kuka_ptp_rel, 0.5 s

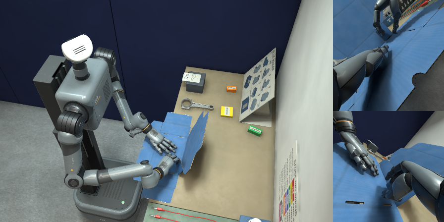R joints -4 26 -14 110 78 -54 -60, 481 -94 841, 21 46 -87, 36 79 50, 31, tips 17 23 123, 26 71 125, 6 71 125, -15 70 121. L joints -13 29 -54 109 -34 -40 56, 389 31 767, 22 -8 -97, -91 34 -24, 28, tips 58 -103 74, 33 -143 96, 6 -153 101, -22 -144 97. Torso joints 707. Base. Camera 709 -998 2406, -16 62 -77, 97 23 -2

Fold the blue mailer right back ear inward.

R: PTP_REL {A1 2.41, A2 -1.00, A3 -1.01, A4 -2.66, A5 -0.54, A6 0.53, A7 0.02}
L: GRIP(13.2)
